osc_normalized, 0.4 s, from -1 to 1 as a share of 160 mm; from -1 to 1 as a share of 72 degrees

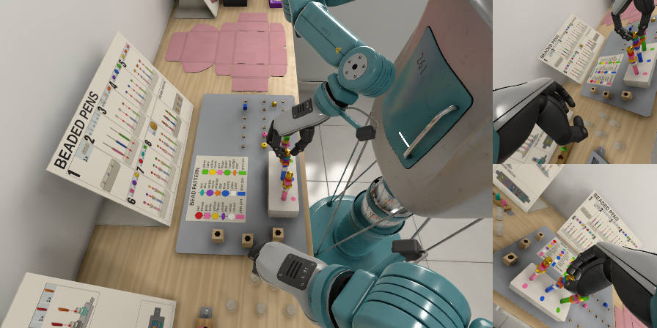R 362 42 174, -1 1 -100, 100 -2 -1, 11, tips 15 34 125, 24 60 126, 6 60 126. L 393 312 212, 0 -1 -100, -86 51 0, 13, tips 17 -27 106, 17 -66 107, 6 -44 74. Base. Camera 438 398 660, 2 -55 -84, -100 -3 -1

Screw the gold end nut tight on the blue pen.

[-0.003, 0.001, -0.005, 0.000, 0.004, 0.630, 0.65, 0.000, -0.006, 0.000, 0.000, 0.010, 0.000, 0.000, 0.007, 0.000, 0.000, 0.000, 0.000, 0.000, 0.000, 0.000, 0.73, 0.000, 0.000, 0.000, 0.000, 0.000, 0.000, 0.000, 0.000, 0.000, 0.000, 0.000, 0.000]
